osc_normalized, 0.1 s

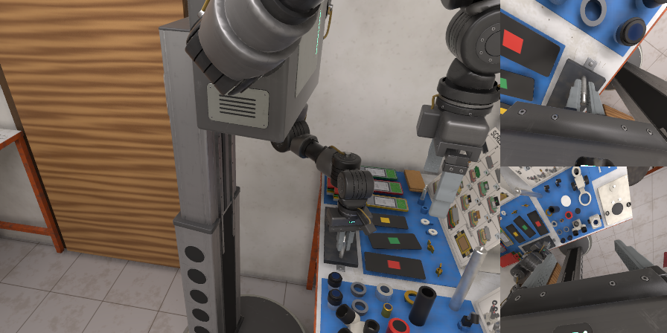R 381 -241 481, 0 0 -100, 0 -100 0, 110. L 272 48 58, 0 0 -100, -91 -42 0, 11. Base. Camera 267 -738 775, -28 80 -53, 94 34 1

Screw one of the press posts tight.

[0.000, 0.000, 0.000, 0.000, 0.000, 0.000, -1.00, -0.002, 0.002, 0.000, 0.001, 0.002, -0.321, 1.00, 0.000, 0.000, 0.000]
